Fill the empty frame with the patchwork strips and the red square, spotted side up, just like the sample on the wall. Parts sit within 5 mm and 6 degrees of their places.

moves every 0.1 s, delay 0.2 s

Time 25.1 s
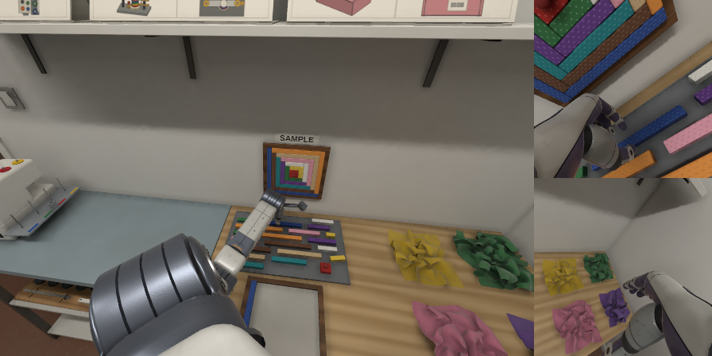C535 R609554309500600500586500551096t515488623i521606624m504606625r487607622l472604602e604534219 L510675424501600504486504401013t515473624i515434625m506457574r490460566l479461559e465630326

L500506500
L500505501
L500506501
L500506501
L500504501
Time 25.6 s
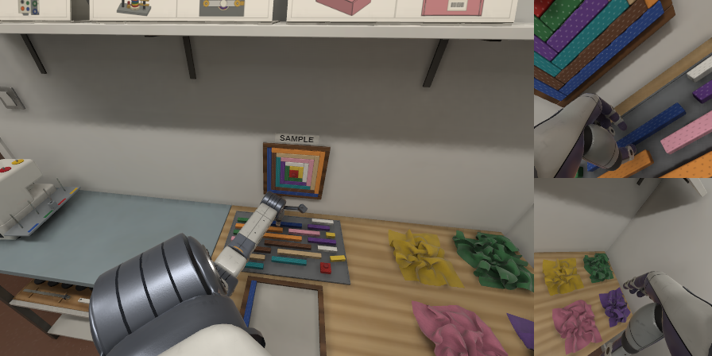C535 R609554309500600500586500551096t515488623i521606624m504606625r487607622l472604602e604534219 L511677424501600505486505401013t515473624i515434625m506457574r490460566l479461559e465631326

hold
hold
Lt500497500i500502500
Lt500495500i500504500
Lt500495500i500504500
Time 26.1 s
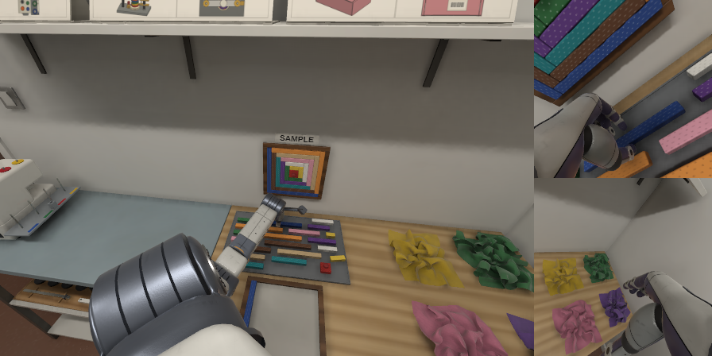C535 R609554309500600500586500551096t515488623i521606624m504606625r487607622l472604602e604534219 L511679424501600505486505401013t515473624i515434625m506457574r490460566l479461559e466630326

Lt500496500i500505500
Lt500496499i500504499m500500499r500500499
Lt500491497i501508497m500500497r500500497l500500498
Lt501488496i502511496
L500495500m500500497r500500497l501500497
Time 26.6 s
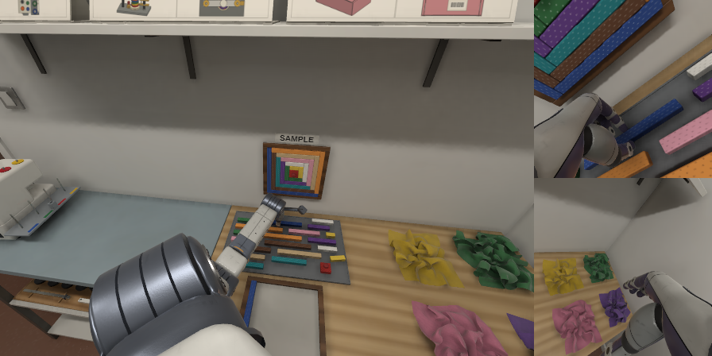C535 R609554309500600500586500551096t515488623i521606624m504606625r487607622l472604602e604534219 L511679424501600505486505401005t515468624i515438625m506457574r490460566l479461559e466630326

L500487500i502511497m500500497r500500497
L500482495t501489497m500500497r500500497l501499497
L500481486m500500497r500500497
L500485474
L499489464m500500497r500499497l500500498
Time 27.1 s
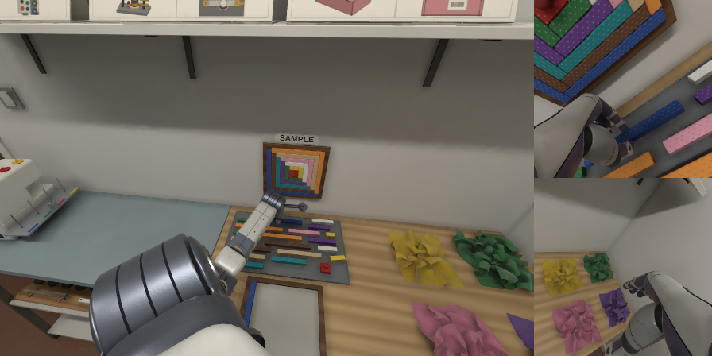C535 R609554309500600500586500551096t515488623i521606624m504606625r487607622l472604602e604534219 L510674423501600505486505401004t515467624i516439625m506456569r490460561l479460555e465630326

L499494455
L499497449m500500497r500499498l500499498
L499499446
L498499445m500499498r500499499l500499499
L499499445
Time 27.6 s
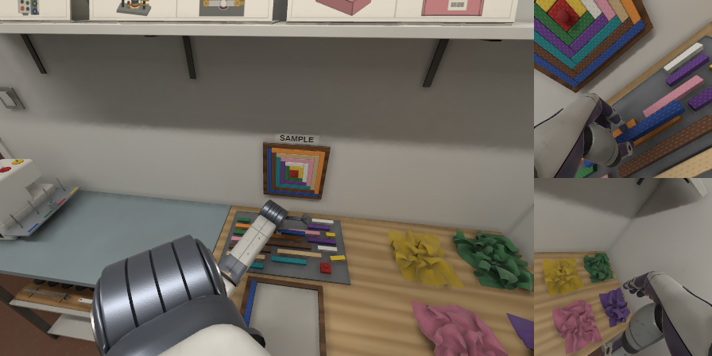C535 R609554309500600500586500551096t515488623i521606624m504606625r487607622l472604602e604534219 L510669402501600505486505401004t515467624i516439625m506456565r490459557l479460552e458636311

L499500446e479502464
L499501445t502489496m500499499r499499499l500499499e470496471
L499501445e466492476
L499501445e465488480
L499501445e467487481
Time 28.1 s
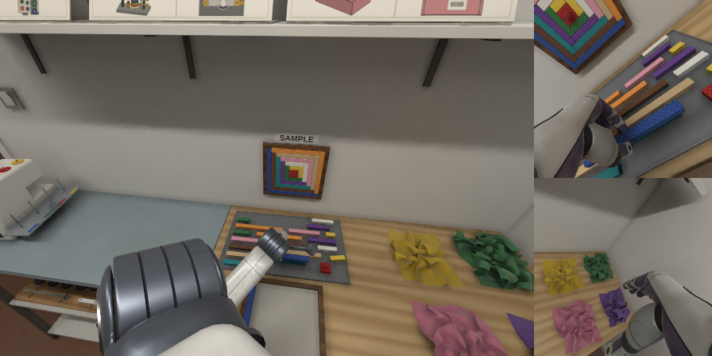C535 R609554309500600500586500551096t515488623i521606624m504606625r487607622l472604602e604534219 L509669373501600505486505401005t516467624i516439625m506455563r490458556l478458551e447638291

L499501445e469486483
L499501445e471485487
L499501445e476486484
L499501445e479486485
L499502445499501500500e482487483
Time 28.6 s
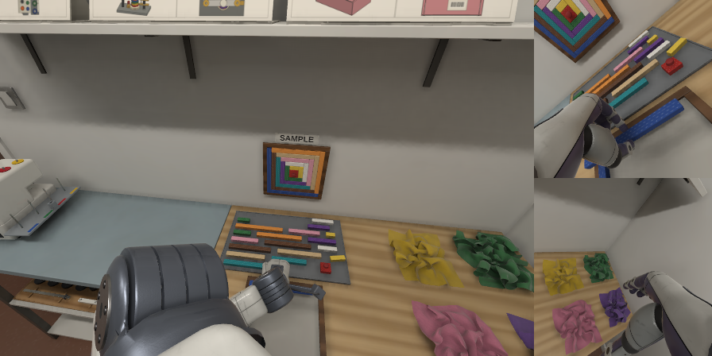C535 R609554309500600500586500551096t515488623i521606624m504606625r487607622l472604602e604534219 L508669345501600505486505401005t516467624i516439625m506455563r490457556l478458551e431632282

L499502446e483487488
L499504450e487489488
L499504455e491491489
L499507465e493495497
L500510474e495497502
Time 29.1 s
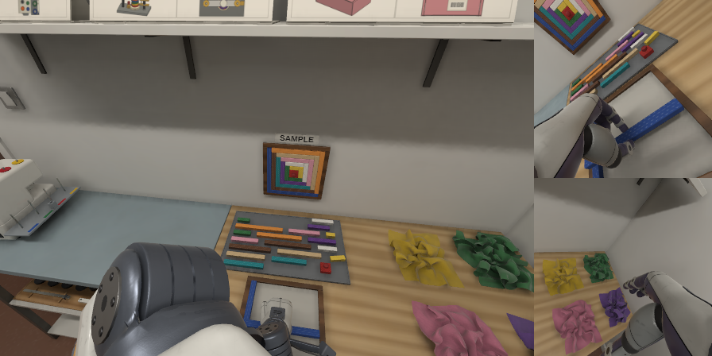C535 R609554309500600500586500551096t515488623i521606624m504606625r487607622l472604602e604534219 L507670318501600505485505401005t516467624i516439625m506455563r490457556l478458551e421625274

L500509487
L500504495
hold
hold
hold
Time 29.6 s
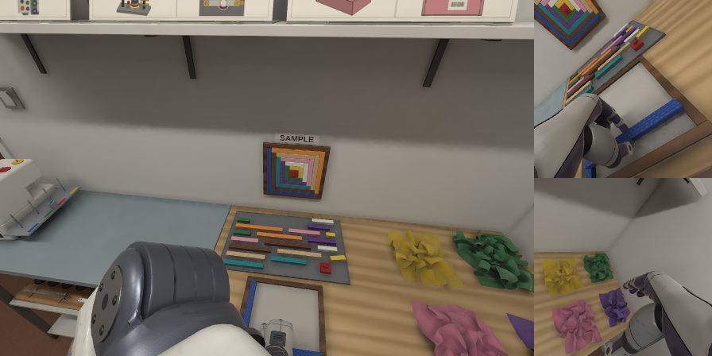C535 R609554309500600500586500551096t515488623i521606624m504606625r487607622l472604602e604534219 L507673308501600505485505401005t516467624i516439625m506455563r490457556l478458551e419623272

L500502500
L500505500500501501500
L499506500
L499505501
L498504501
L498503500
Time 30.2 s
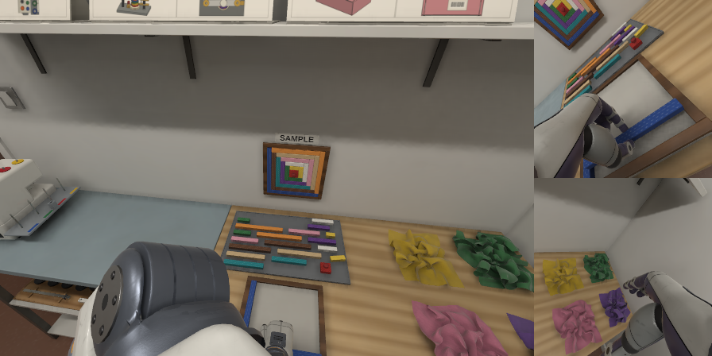C535 R609554309500600500586500551096t515488623i521606624m504606625r487607622l472604602e604534219 L507675308500600504484504401005t516467624i516439625m506455563r490457556l478458551e419623273

L499504500
L499505500
L499506500
L499505500
hold
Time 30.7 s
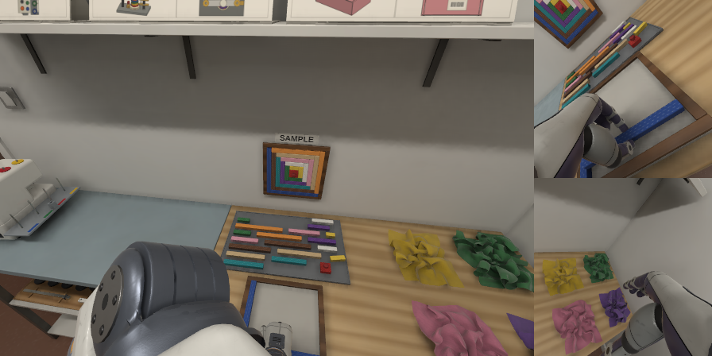C535 R609554309500600500586500551096t515488623i521606624m504606625r487607622l472604602e604534219 L506677308500600505484504401005t516467624i516439625m506455563r490457556l478458551e419623273

hold
Lt501490498i501510497
Lt500496499i500505499
Lt500501500i500499500
Lt500502500i500497500
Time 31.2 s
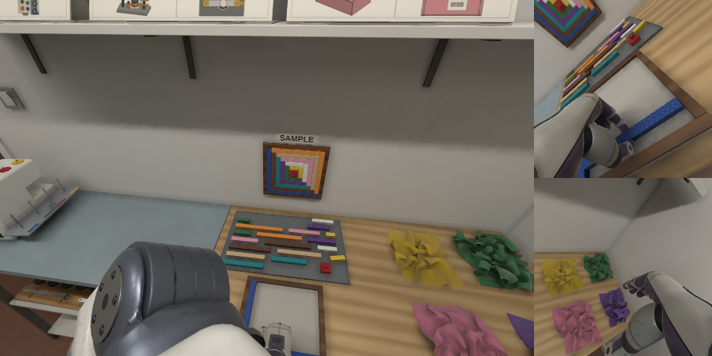C535 R609554309500600500586500551096t515488623i521606624m504606625r487607622l472604602e604534219 L506678308500600505484504401005t516467624i516439625m506455563r490457556l478458551e419623273

Lt500503500i500496500
L500501500
Lm500500502r500501502l500501501
Lt499502500m500502506r500501504l500502504
Li499499500m500502507l501503504
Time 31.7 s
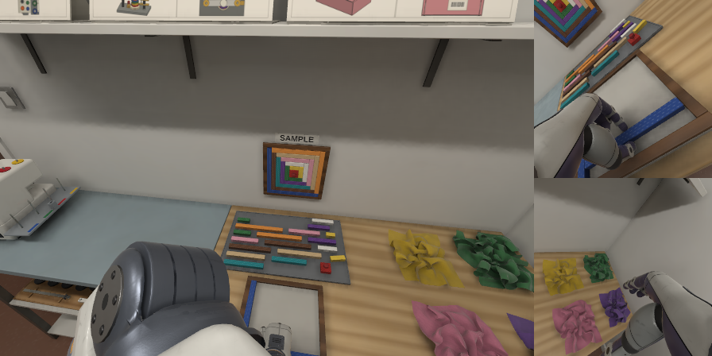C535 R609554309500600500586500551096t515488623i521606624m504606625r487607622l472604602e604534219 L506678308500600504484504401011t516470624i516435625m506455563r490457556l478458551e419623273

L500499501495500501500t499502500m500500503r500501506l501501505
L500498502487500502500m500500502
L501498503483500502500m500500502r500501505l500500503
L501498503482500502500r500500502
L500499497486500502500m500500502r500500502l500500502
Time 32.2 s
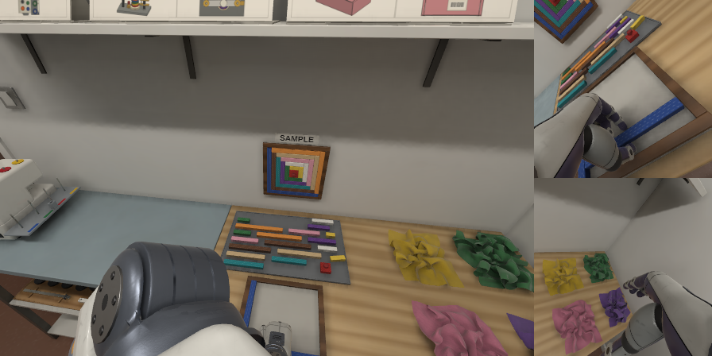C535 R609554309500600500586500551096t515488623i521606624m504606625r487607622l472604602e604534219 L506678309498600496484496401013t515473624i515433625m506456569r490459563l478460557e420624274

L499499489m500500502
L498499485m500500502l501500501e497497495
L497500486m500500502
L498500493m500500502
L500500497
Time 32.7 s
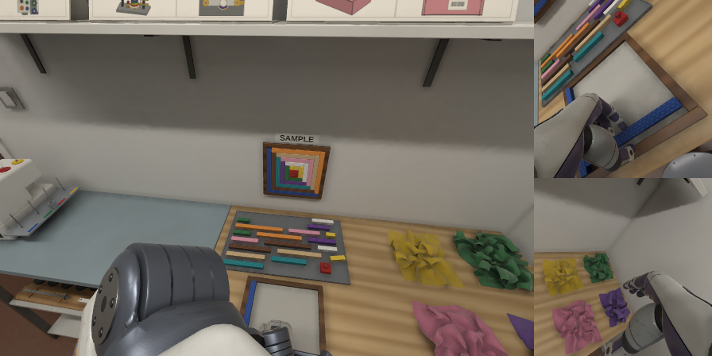C535 R609554309500600500586500551096t515488623i521606624m504606625r487607622l472604602e604534219 L506677305496597478485477404013t515473624i515433625m507457572r490460566l478461559e421625276

hold
hold
L500501504
L501500507
L501497507
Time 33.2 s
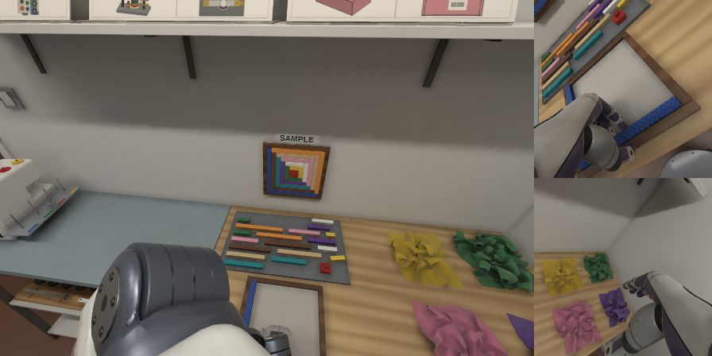C535 R609554309500600500586500551096t515488623i521606624m504606625r487607622l472604602e604534219 L505677303496597478485478404013t515473624i515433625m507457574r490460566l479461560e421625275

L501493504
L500487501
L500482501
L499484507501500500500
L498489516502500500500
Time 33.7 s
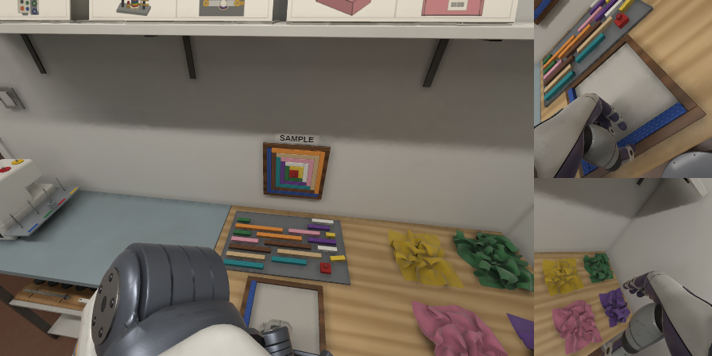C535 R609554309500600500586500551096t515488623i521606624m504606625r487607622l472604602e604534219 L506675305496597478485478404013t515473624i515433625m507457574r490460566l479461560e421625276

L496494527502500499500e496499517
L494497537503500499500e495497523
L493498545503500500500e495496526
L492498550503499500500e496496527
L492499553504499499500e496495528
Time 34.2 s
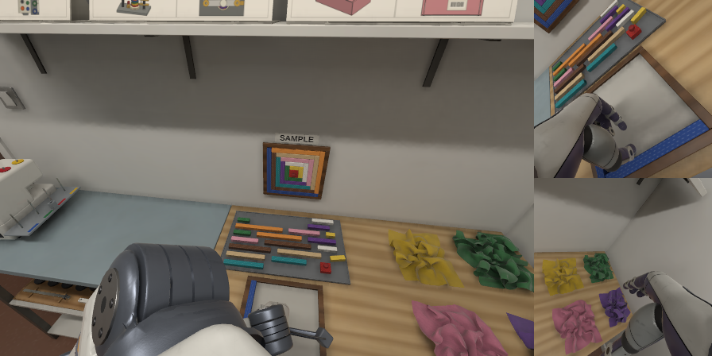C535 R609554309500600500586500551096t515488623i521606624m504606625r487607622l472604602e604534219 L504669316497598481484481403013t515473624i515433625m507457574r490460566l479461560e420625283

L492499553504500499500
L492499554504500500500
L492499553504500500500
L492500552504500499500
L491500552503500499500e500493524
